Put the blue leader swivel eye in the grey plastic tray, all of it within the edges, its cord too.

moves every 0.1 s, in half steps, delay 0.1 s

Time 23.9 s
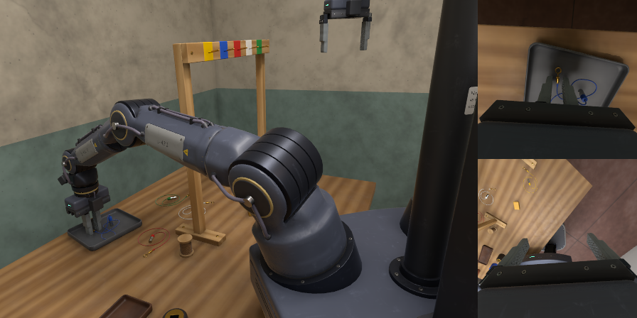C520 R575506485500600500597500524110e613466419 L388624456494600504550500586018e450531412

L501440497
L503416497500500500512
L513398494
L523394488500500500527
L534396482
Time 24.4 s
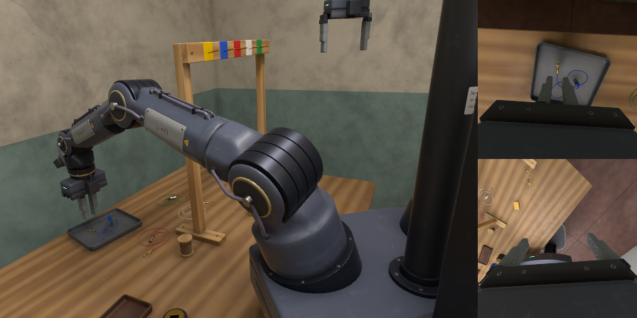C520 R575506485500600500597500524110e613466419 L389605456494600504550500586026e453515410

L540404476498500501517e537410485
L536426477
L526452485
L514476491
L508490497
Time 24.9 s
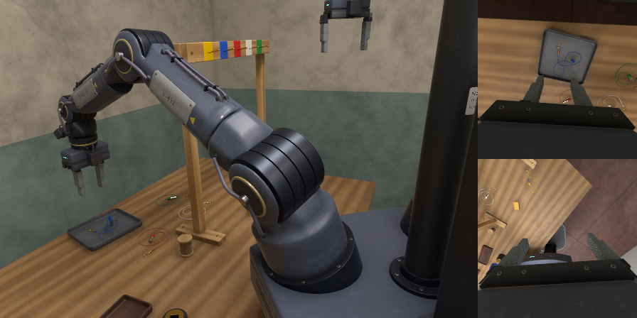C520 R575506485500600500597500524110e613466419 L397587451493600504550500586050e460498406

hold
hold
L501498497
hold
hold
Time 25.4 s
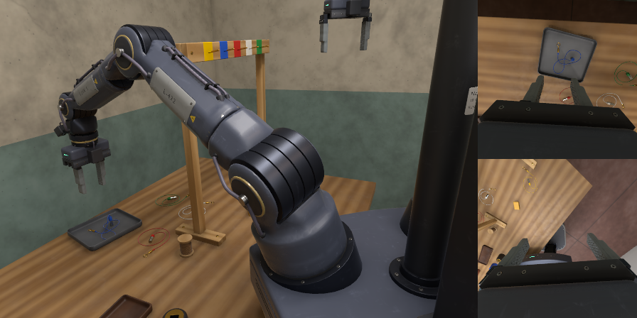C520 R575506485500600500597500524110e613466419 L397586451494600503550500586050e460498406

hold
hold
hold
hold
hold
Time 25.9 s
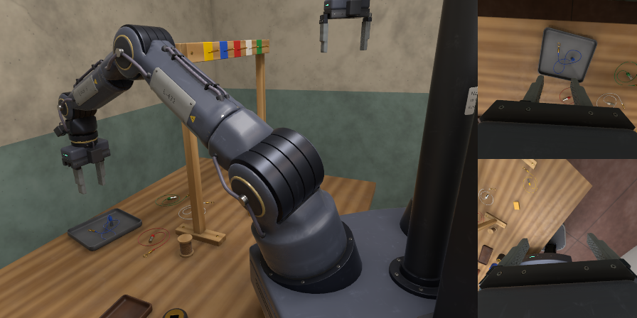C520 R575506485500600500597500524110e613466419 L397586451494600503550500586050e460498406

done
